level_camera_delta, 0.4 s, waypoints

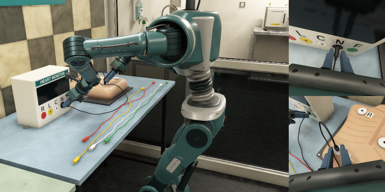R -206 427 1419, -65 70 -30, -41 1 91, 20. L -367 480 1188, -67 70 26, 37 1 93, 20. Base. Camera 538, 0 35 94, 100 -1 0

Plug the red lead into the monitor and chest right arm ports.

R576465554524488478500 L547463462500468500500 B500500500
